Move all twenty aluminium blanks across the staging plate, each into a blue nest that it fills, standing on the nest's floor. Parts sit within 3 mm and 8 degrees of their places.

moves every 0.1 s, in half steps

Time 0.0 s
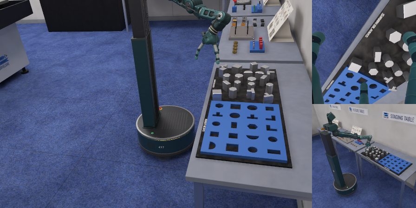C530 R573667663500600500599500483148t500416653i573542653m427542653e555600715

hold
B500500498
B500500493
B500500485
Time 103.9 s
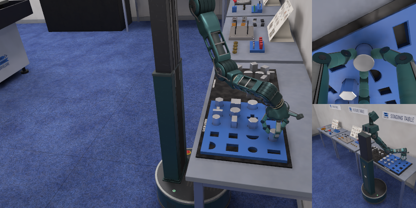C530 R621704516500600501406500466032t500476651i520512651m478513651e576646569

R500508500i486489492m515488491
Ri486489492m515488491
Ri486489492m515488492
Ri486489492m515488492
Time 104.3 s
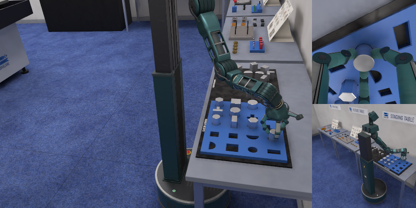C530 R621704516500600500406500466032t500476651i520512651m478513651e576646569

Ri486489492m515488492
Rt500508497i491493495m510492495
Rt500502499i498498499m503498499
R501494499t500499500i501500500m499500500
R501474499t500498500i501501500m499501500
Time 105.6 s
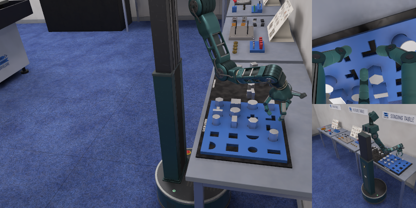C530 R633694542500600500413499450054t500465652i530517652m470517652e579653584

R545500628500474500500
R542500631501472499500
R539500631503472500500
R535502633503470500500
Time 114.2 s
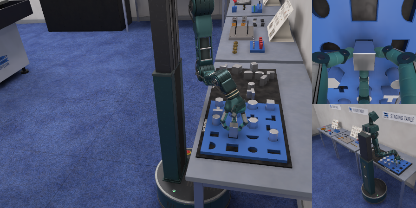C530 R578700528500600500430500572037t500472652i525514652m479512651e556663603

R499510501i482485490
R500510500i482484490m513492494
R500510500i482484490
R500510500i482484490
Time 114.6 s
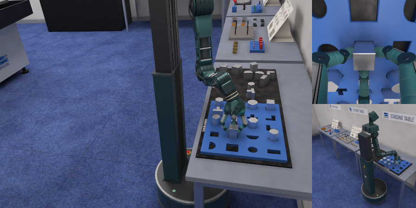C530 R578702528500600500430500572037t500472652i525514652m479512651e556663604

R500510500i482484490
R500510500t501516493i482484490
R500506500t501516493i482484490
Rt501516493i482484490
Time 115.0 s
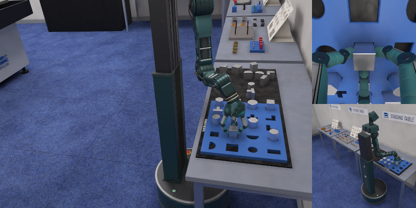C530 R578704528500600500430500572037t500472652i525514652m479512651e556663604

R500502500t501516493i482484489
Rt501516493i482484489
Rt501516493i482484490m513493495
R500502500t500509497i490491496m507496498
Rt500501500i499499500m501500500
R500490500t500499500i501500500m499500500
R500470500t500499500i501501500m499501500
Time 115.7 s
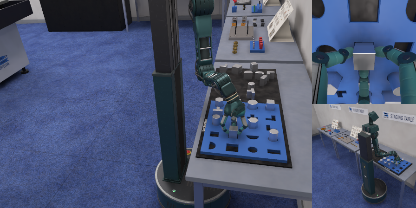C530 R578704528500600500430500572040t500471652i526515652m478512652e556663604

R504454504499498499500t500499500i501501500m498501500
R513452515500494500500t500498500i501501500m498501500
R527464535500486500500t500495500i504502500m493504500
R544482558500478500500t500495500m493504500
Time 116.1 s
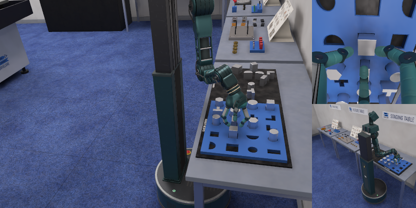C530 R581695532500600499427501568045t500468652i528516652m476514652e557663604

R559496583500468500500m493504500
R567500603500460500500t500498500
R568500614501454499500
R565502620503450500500
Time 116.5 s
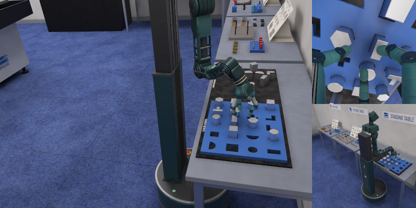C530 R595694553500600499411500545055t500464652i531518652m469518652e554664616

R558502624503448500500
R554500625501442499500
R549500627501438499500
R548500628501432499500
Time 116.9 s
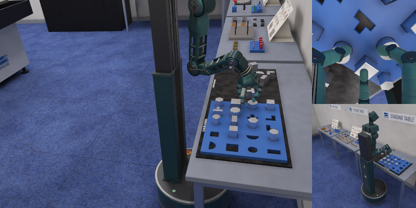C530 R606694579500600499400500504055t500464652i531518652m469518652e546663624

R546502630503428500500
R549502630504426499500
R552502627504424499500
R556500625503426500500
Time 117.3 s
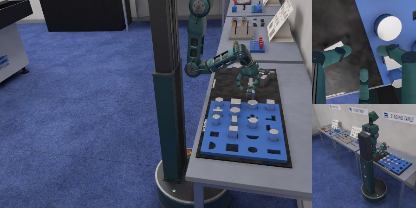C530 R616694607500600499412499452055t500464652i531518652m469518652e544663620

R556500620503432500500
R552500607504442499500
R542502586504456499500
R526508559503472500500
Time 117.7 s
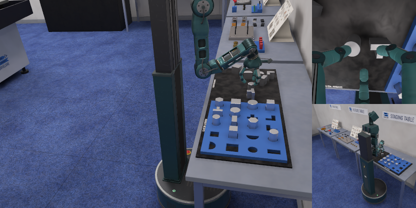C530 R626694629500600499440499420055t500464652i531518652m469518652e556664616

R514510534503484500500
R507504513
hold
R500500500501500499500
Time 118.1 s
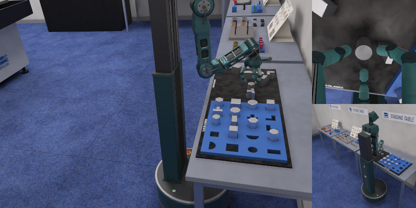C530 R628695634500600500446500416055t500464652i531518652m469518652e558663616

hold
hold
R500510500
R500520500t500505499i494496499m506497499
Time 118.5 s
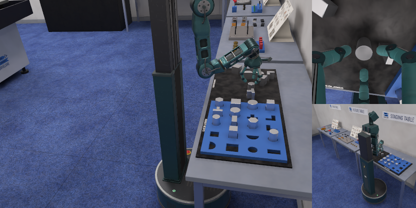C530 R628696634501600500446500416055t500464652i531518652m469518652e557663616

R500530500t500502500i499499500m501500500
R500534500t500504499i495497499m505497499
R500528500t500499501i502501501m499501501
R500518500
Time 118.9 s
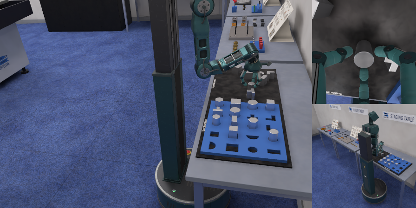C530 R628703634500600500446500416047t500468652i527516652m472516651e555664616

R500510500
hold
hold
hold
Rt500506500i495497500m505497500
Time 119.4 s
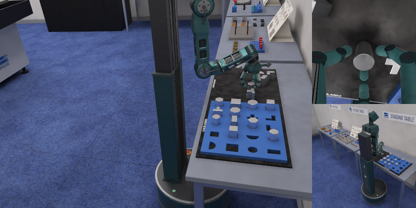C530 R628704634500600500446500416051t500466653i529517653m471517652e555664616

Rt500512500i490494500m509495500
Rt500512500i489494500m510494500
Rt500503499i496498499m504498499
Rt500507497i491495496m510494496
Rt500513493i484491491m517490491
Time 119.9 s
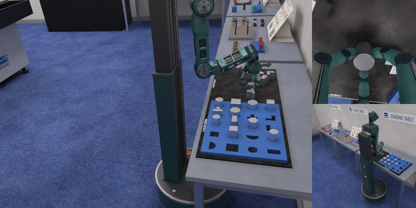C530 R628704634500600500446500416034t500475652i522512652m478513652e555664616

Rt500516492i480489489m520488489
Rt500515493i481489490m519489490
R500486500
R500464500t500512495i484491492m516491492
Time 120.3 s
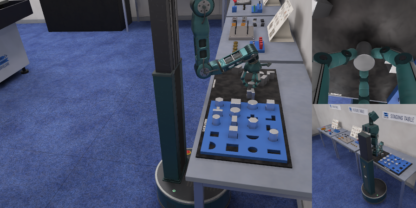C530 R628702634500600500446500416032t500476651i521512652m478512652e555664616

R500442492500502500500t500509496i488493494m513492494
R498424479500504500500t500510496i486492493m514492493
R495422456500512500500t500512495i484491492m516491492
R489436428499520501500t500514495i482490491m518489491
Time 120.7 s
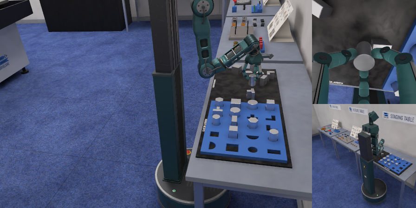C530 R627687627501600500441501419032t500476651i521512652m478512652e559663616

R486460403499526501500t500514494i481489490m519489490
R486482383500532503500
R489496371499534501500t500514494
R492500369499534501500
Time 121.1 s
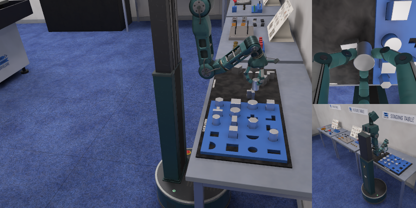C530 R625684602500600500424500435032t500476652i521512652m479512652e561663613

R492500369499532501500
R490500367499530501500
R487500370497528500500
R485500370497526500500
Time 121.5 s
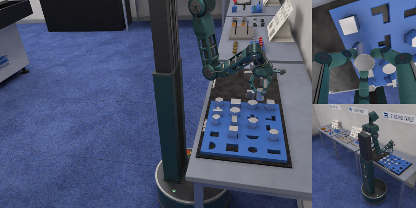C530 R623684574500600501412500453032t500476652i521512652m479512652e566662605

R479500370497524500500
R475500369497522500500
R469500372499522501500
R462498373499522501500
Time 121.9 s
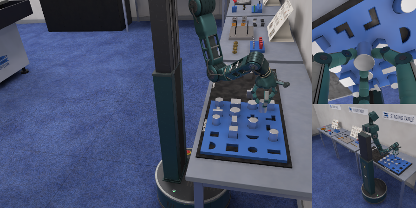C530 R617684547500600501405500468032t500476652i521512652m479512652e570659592

R456498376497520500500
R451500379499518499500
R445504382499518499500
R441512383499516501500
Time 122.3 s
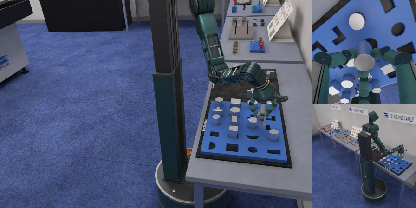C530 R606684521501600501402501481032t500476652i521512652m479512652e569653577

R440532393499514501500
R441554406497514500500
R453560428497512500500
R467550454
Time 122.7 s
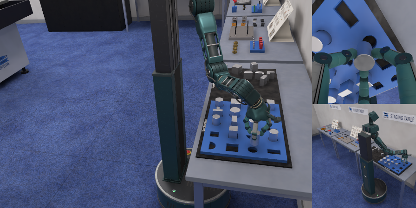C530 R595695503500600501400500490032t500476652i521512652m479512652e565646566

R483532478497502500500
R494514492
hold
hold
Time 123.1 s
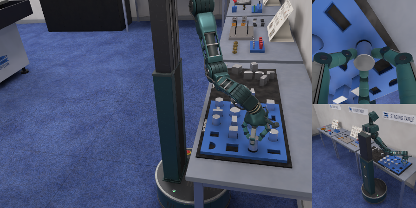C530 R594698501500600500400500491032t500476652i521512652m479512652e564645564

hold
R500504500
R501508501
R501508501
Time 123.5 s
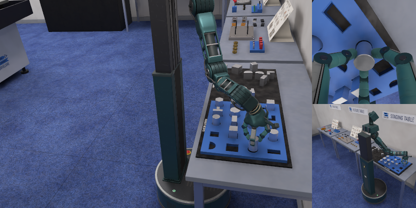C530 R594699501500600500400500491032t500476652i521512652m479512652e564645564

R501510501
R500510500
R500510500
R500510500
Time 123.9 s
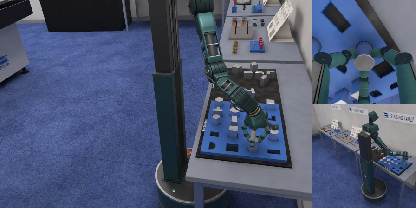C530 R594701501500600500400500491032t500476652i521512651m479512652e564645564

R500514500
R501512499
R500510500
R500506500
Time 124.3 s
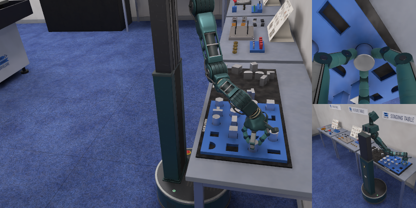C530 R594704501500600500400500491032t500476652i521512651m479512652e564646564

R500504500
hold
Ri482489491m519488490
hold
Rt500509497i488493495m513492494
R500502500t500502499i497498499m503498499
R500500500t500499500i501500500m499500500
Rt500499500i501501500m499501500
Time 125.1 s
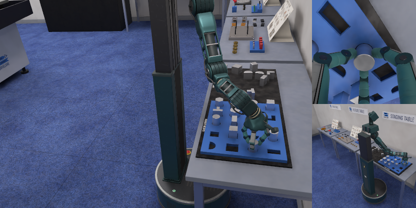C530 R594704501500600500400500491035t500475652i522513652m477513652e564646564

Rt500498500i501501500m499501500
Rt500498500i502501500m498501500
Rt500496500i503502500m497501500
Rt500498500i502501500
R500496500t500497500i502501500
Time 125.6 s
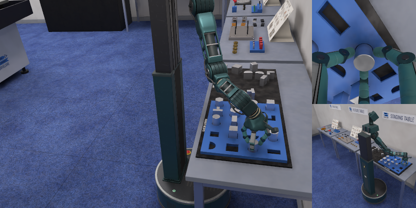C530 R594704501500600500400500491042t500471652i525514652m474515652e564646564

R500486500e501484499
R500468500i502501500e501466499
R500454500t500499500e501456499
R500450500m499500500e501456499
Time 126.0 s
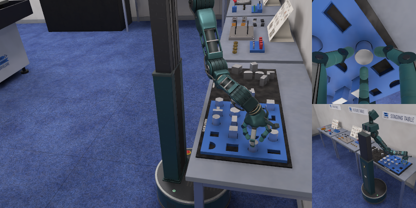C530 R594698501500600500400500491045t500470652i527515652m474515652e564640564

R500452500e501458499
R500458500e501458499
R500474500e500462500
hold
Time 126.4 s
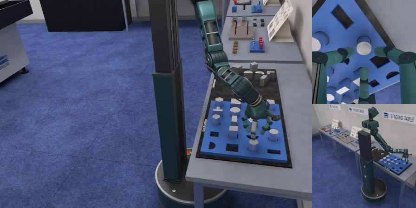C530 R594689501500600500400500491046t500469652i527516652m473515652e564631564

hold
hold
R501498501
hold
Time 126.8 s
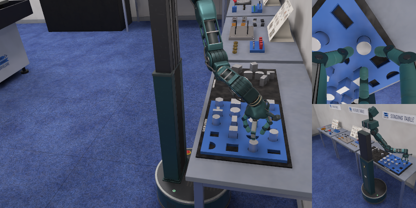C530 R594690501500600500400500491046t500469652i527516652m473515652e564631564

R504498504
R513500513501496501500
R527500529501490501500
R546500553500482500500
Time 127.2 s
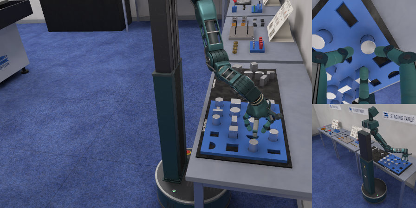C530 R597689504500600500401500487046t500469652i527516652m473515652e565632566

R562502577500474500500
R574502595500468500500
R577502607500464500500
R573502614500462500500
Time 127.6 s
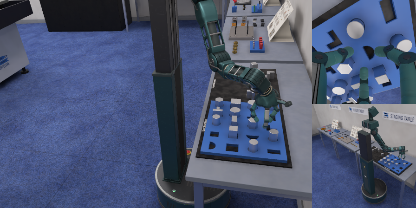C530 R611690523500600500406499465046t500469652i527516652m473515652e570638578

R568502617501460501500
R563504618503458500500
R559504620501458499500
R555504621501456499500
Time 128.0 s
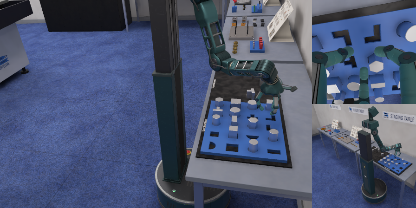C530 R625690549499600499421499439046t500469652i527516652m473515652e573643591

R551502625503452500500
R546502627503450500500
R542504625501450499500
R537504623501452499500
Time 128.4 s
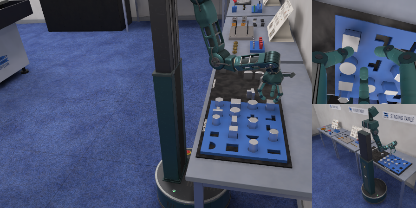C530 R635691576499600499449499414046t500469652i527516652m473515652e575645601

R534502620503450500500
R534504623503448500500
R534504626501446499500
R534504628501444499500
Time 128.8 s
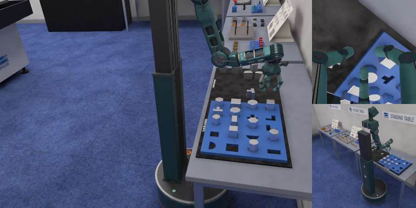C530 R642692603500600499485499401046t500469652i527516652m473516652e578645608

R535502630501444499500
R537502631501444496500
R534502631501446496500
R525502634503446500500
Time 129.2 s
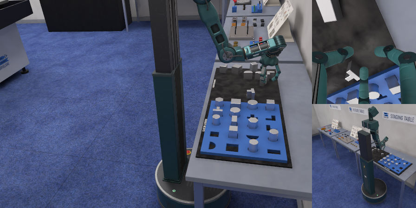C530 R649693631502600498526498404046t500469652i527516652m473516652e587642616

R518504633503448503500
R514504634501452504500
R511502629501456501500
R510500616503462500500
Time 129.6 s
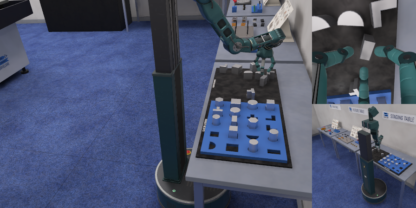C530 R652694660500600499559499419046t500469652i527516652m473516652e599635628

R507502593503470500500
R503508562500480500500
R500510534500488500500
R500506514
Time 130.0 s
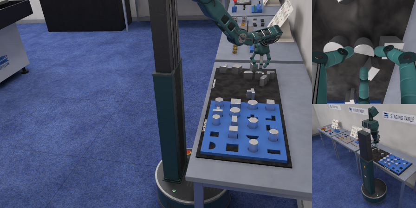C530 R652695675500600499572499430046t500469652i527516652m473516652e605629637

hold
hold
R500512497
R500526500503500500500
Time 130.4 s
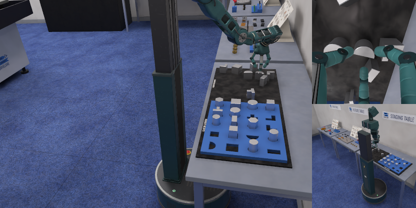C530 R653696675500600499572499431046t500469652i527516652m473516652e605628638

R500538500
R501544499
R501536499
R500524500
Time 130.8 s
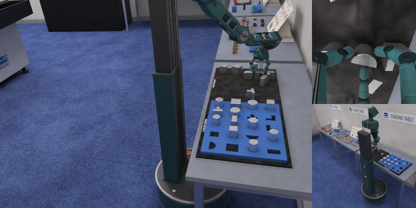C530 R653705675500600500572500431046t500469652i527516652m473516652e608626638

R499512501
hold
hold
hold
Rt500502500i498499500m502499500
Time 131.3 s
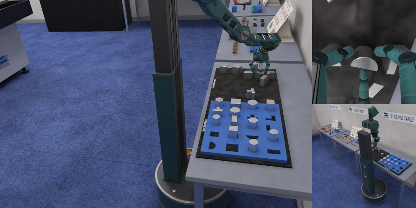C530 R652706675500600500572500431046t500469652i527516652m473515652e608626638

Rt500507500i493496500m507496500
Rt500511500i490494500m510494500
Rt500511500i490494500m510494500
Rt500501500i498499499m503498499
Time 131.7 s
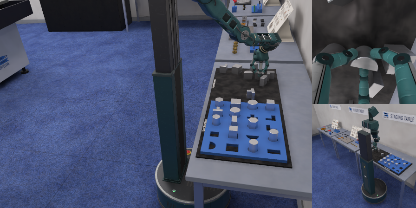C530 R652706675500600500572500431029t500478653i520511653m480511653e608626638

Rt500506497i492495495m509495495
Rt500512493i484491490m516490490
R501500499t500515493i481489490m519489489
R501496499i483490491
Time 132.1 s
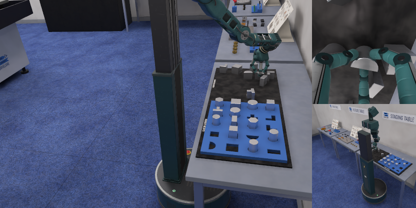C530 R653706675500600500572500431026t500479651i518511651m481511652e608626638

R500476500t500513494
R501454499
R506432489501506496500
R510418470503516491500
